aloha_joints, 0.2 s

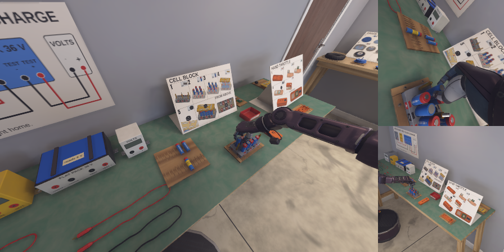R joints 96 49 -113 86 128 -42 -59, 541 -152 74, 8 3 -100, 26 96 5, 6, tips 12 26 104, 13 52 106, 6 38 53, -8 35 47, -18 35 43. Torso joints 653. Base. Camera 132 12 527, 70 12 -70, 17 -99 0
[1.671, 0.848, -1.965, 1.501, 2.234, -0.733, -1.032, 0.08, 0.012, 0.026, 0.104, 0.013, 0.052, 0.106, 0.006, 0.038, 0.053, -0.008, 0.035, 0.047, -0.018, 0.035, 0.043, 0.653, 0.000, 0.000, 0.000]

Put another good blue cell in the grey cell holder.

[1.657, 0.847, -1.962, 1.497, 2.231, -0.724, -1.039, 0.00, 0.013, 0.037, 0.101, 0.014, 0.042, 0.103, 0.006, 0.038, 0.054, -0.008, 0.035, 0.047, -0.018, 0.035, 0.043, 0.653, 0.000, 0.000, 0.000]
